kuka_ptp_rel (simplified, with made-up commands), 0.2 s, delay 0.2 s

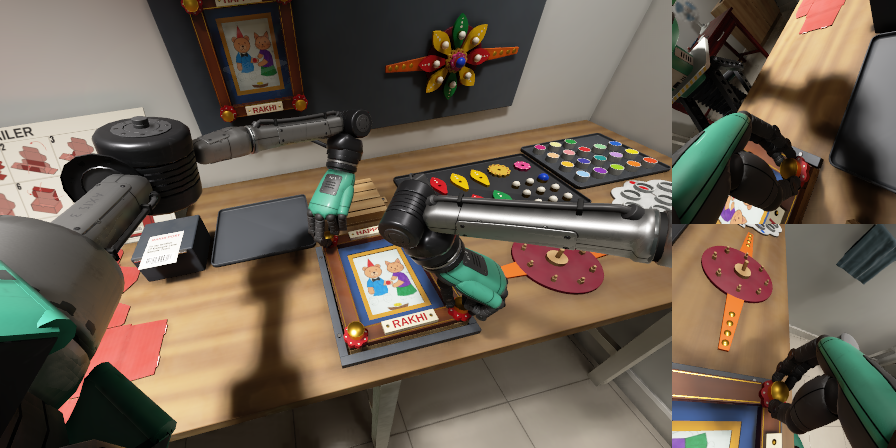R joints 102 1 -107 88 78 -107 156, 452 22 59, 1 1 -100, 34 -94 0, 17, tips 15 29 124, 25 62 125, 5 62 125, -10 43 56, -22 42 51. L joints 94 42 -97 65 108 -112 -152, 492 300 60, 0 -1 -100, 100 5 0, 18, tips 16 -28 124, 24 -61 126, 6 -62 125, -10 -43 56, -22 -41 51. Torso joints 223. Base. Head 30 35. Camera 142 45 479, 62 41 -67, 49 -87 -7

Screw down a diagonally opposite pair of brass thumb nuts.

R: PTP_REL {A1 2.29, A2 1.62, A3 -2.11, A4 5.27, A5 -3.26, A6 4.17, A7 -6.23}
R: GRIP(24.3)
R: SET_thumb({thumb_x 0.1, thumb_y -3.5, thumb_z 0.3})
R: SET_index({index_x 0.2, index_y 2.6, index_z 0.1})
R: SET_middle({middle_x 0.0, middle_y 2.4, middle_z 0.2})
L: PTP_REL {A1 -1.06, A2 1.70, A3 1.68, A4 -0.82, A5 3.85, A6 2.30, A7 8.60}
L: GRIP(24.6)
L: SET_thumb({thumb_x 0.1, thumb_y 3.2, thumb_z -0.1})
L: SET_index({index_x 0.2, index_y -2.7, index_z 0.0})
L: SET_middle({middle_x 0.0, middle_y -2.7, middle_z -0.2})
SET_torso({t1 0.8})
